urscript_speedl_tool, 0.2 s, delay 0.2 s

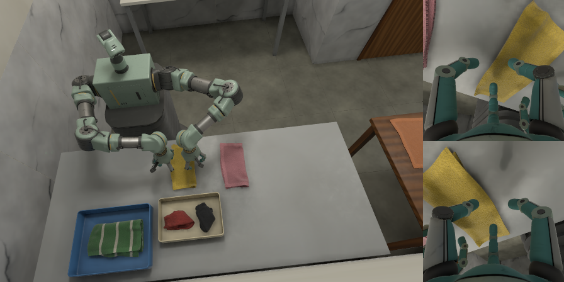R -292 1164 504, 0 100 0, -58 0 82, 60, tips 0 -38 147, 33 19 147, -33 19 147. L -157 1166 516, 0 100 0, -42 0 -91, 60, tips 0 38 147, 33 -19 146, -33 -19 147. Base. Camera 2029, -5 88 48, 100 5 0

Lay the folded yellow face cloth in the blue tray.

speedl(in_tool([-0.009, -0.002, 0.070, 0.00, -0.04, 0.00]), a=5) # right
rq_move(147) # right
set_thumb([0.000, 0.000, 0.000]) # right
set_index([0.000, 0.000, 0.000]) # right
set_middle([0.000, 0.000, 0.000]) # right
speedl(in_tool([0.003, 0.000, 0.072, 0.00, 0.00, 0.00]), a=5) # left
rq_move(148) # left
set_thumb([0.000, 0.000, 0.000]) # left
set_index([0.000, 0.000, 0.000]) # left
set_middle([0.000, 0.000, 0.000]) # left
set_base([0.000, 0.000, 0.00])
